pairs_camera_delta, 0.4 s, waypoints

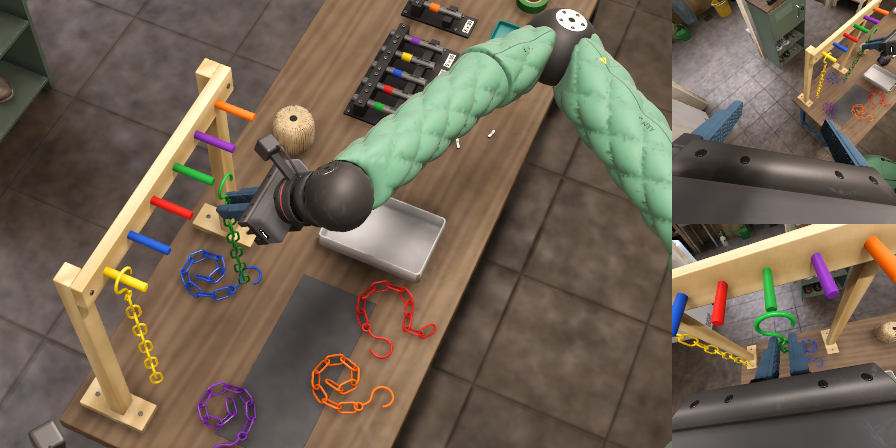R -146 -26 1529, -72 4 69, 42 -76 49, 13. L -281 239 1077, -38 -18 91, 92 -3 38, 110. Camera 1665, 0 -52 -85

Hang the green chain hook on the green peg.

R: position x=-11 y=-2 z=+3 grip=-12 | L: position x=+0 y=+0 z=+0
